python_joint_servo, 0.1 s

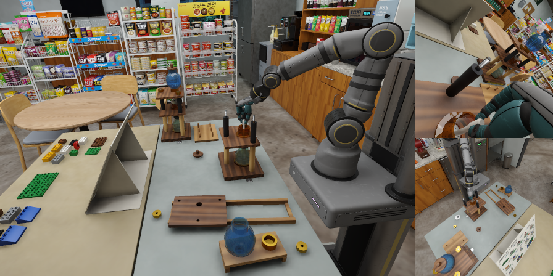R joints 24 -18 -15 136 -24 26 28, 326 -229 217, 0 0 -100, 66 -75 0, 1, tips 13 30 105, 14 50 105, 5 37 55. Torso joints 504. Base. Camera 549 661 615, -7 -89 -46, -99 11 -5
arm.servo_j([0.414, -0.308, -0.253, 2.374, -0.423, 0.458, 0.494])
arm.gripper.move(0.001)
arm.move_thumb(0.013, 0.030, 0.105)
arm.move_index(0.014, 0.050, 0.105)
arm.move_middle(0.005, 0.037, 0.055)
torso.move(0.504)
base.move(0.000, 0.000, 0.000)

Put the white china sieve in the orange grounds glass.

arm.servo_j([0.419, -0.302, -0.251, 2.386, -0.431, 0.439, 0.503])
arm.gripper.move(0.000)
arm.move_thumb(0.014, 0.037, 0.103)
arm.move_index(0.014, 0.043, 0.103)
